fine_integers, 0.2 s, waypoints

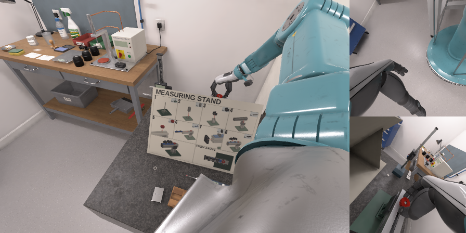R 337 -668 1006, -1 -1 -100, 98 22 -1, 25, tips 15 26 124, 21 66 125, 4 66 124. L 9 325 582, -47 0 -88, -88 0 47, 96, tips 15 12 123, 21 -106 124, 4 -106 125. Base. Head -48 45. Camera 89 -61 1478, 47 -53 -71, -74 -67 0
33713,-66809,100640,-19598,-24538,129,2455,1534,2609,12404,2100,6577,12489,373,6551,12437,903,32519,58203,19478,-19497,-4900,9600,1519,1199,12309,2119,-10566,12424,410,-10619,12530,0,0,0,-8393,7851

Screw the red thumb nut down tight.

33995,-66824,100840,-20544,-23747,128,893,1628,4082,12015,2076,5781,12276,378,6274,12361,986,32598,58136,19475,-19525,-4826,9600,1518,1198,12310,2119,-10566,12424,410,-10619,12530,51,21,-2,-8413,7871
